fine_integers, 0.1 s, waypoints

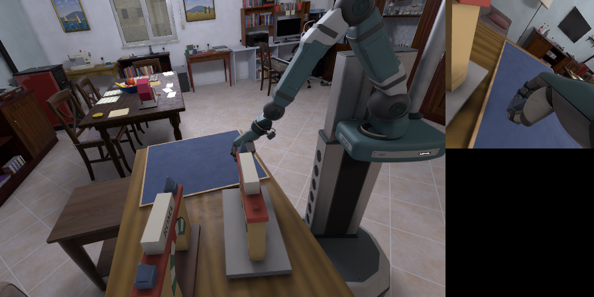R 77 -498 75, 8 -1 -100, -12 -99 0, 25, tips 15 25 124, 22 65 125, 4 66 125. Base. Camera 795 -490 589, -84 -10 -53, -6 99 -9
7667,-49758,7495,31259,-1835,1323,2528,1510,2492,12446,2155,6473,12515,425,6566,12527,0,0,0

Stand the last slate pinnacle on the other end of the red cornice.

7547,-47695,14430,31278,-1825,1332,1048,1611,3740,12154,2103,5613,12253,467,6150,12404,13,0,-7
